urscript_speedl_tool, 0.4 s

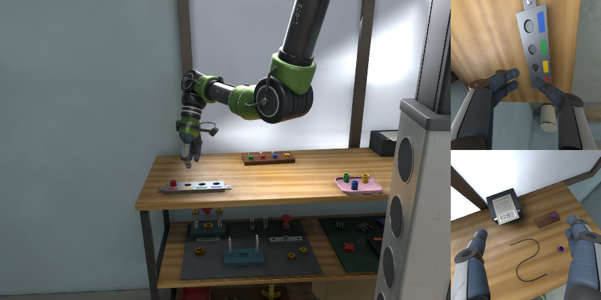R 676 292 1115, 19 71 68, 96 0 -27, 126, tips 0 -75 146, 12 74 147, -12 74 147. L -121 397 1017, -6 97 22, -28 20 -94, 23, tips 0 20 146, 12 -19 147, -12 -19 147. Base. Camera 494, -1 34 94, 100 3 0

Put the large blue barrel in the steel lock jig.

speedl(in_tool([0.000, 0.000, 0.000, 0.00, 0.00, 0.00]), a=5) # right
rq_move(0) # right
set_thumb([0.000, 0.000, 0.000]) # right
set_index([0.000, 0.000, 0.000]) # right
set_middle([0.000, 0.000, 0.000]) # right
speedl(in_tool([0.189, -0.095, -0.011, 0.24, -0.15, 0.63]), a=5) # left
rq_move(210) # left
set_thumb([0.000, 0.000, 0.000]) # left
set_index([0.000, 0.000, 0.000]) # left
set_middle([0.000, 0.000, 0.000]) # left
set_base([0.000, 0.000, 0.000])
